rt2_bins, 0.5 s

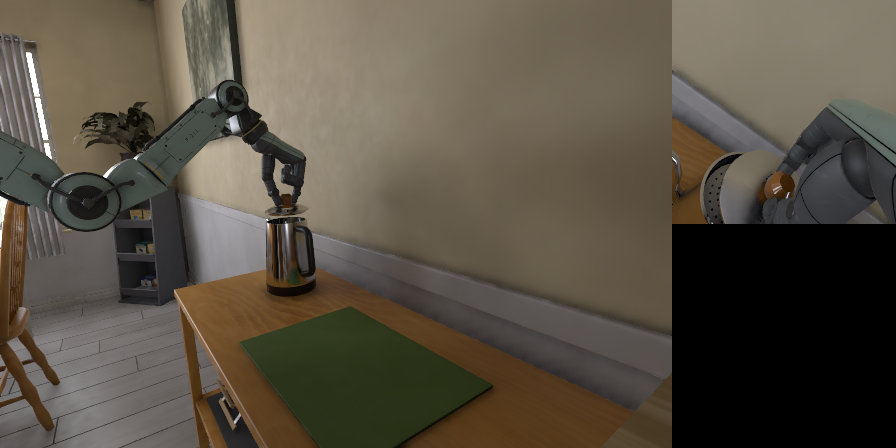R 771 227 246, 1 0 -100, 98 18 1, 12, tips 19 35 148, 21 77 150, 8 54 76, -14 52 67. Camera 559 -649 337, 36 92 -18, 93 -37 -5

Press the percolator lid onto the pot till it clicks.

0 130 142 128 128 128 130 255 129 128 129 128 128 128 128 128 128 128 128 128
